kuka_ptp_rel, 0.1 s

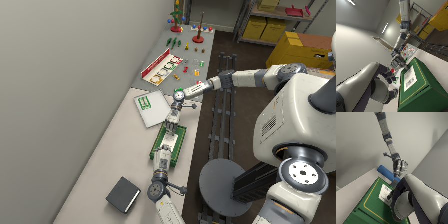R joints 47 26 -69 74 133 -53 -92, 499 44 92, -9 61 -79, -11 78 62, 0, tips 21 44 80, 18 46 124, 6 44 74, -10 40 66, -22 38 60. L joints 65 70 -97 103 -3 31 47, 494 192 148, 38 -50 -78, -7 83 -56, 20, tips 15 -29 124, 24 -64 125, 6 -65 126, -10 -40 66, -21 -39 59. Torso joints 739. Base. Camera 372 459 909, 21 -55 -81, -92 -39 2

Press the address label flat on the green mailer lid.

R: PTP_REL {A1 -0.14, A2 -0.42, A3 -0.57, A4 -1.19, A5 0.73, A6 -0.09, A7 -1.30}
R: SET_index({index_x -0.1, index_y 1.6, index_z 1.2})
L: PTP_REL {A1 -0.08, A2 -0.15, A3 0.02, A4 -0.34, A5 0.07, A6 0.20, A7 -0.05}
L: GRIP(20.5)
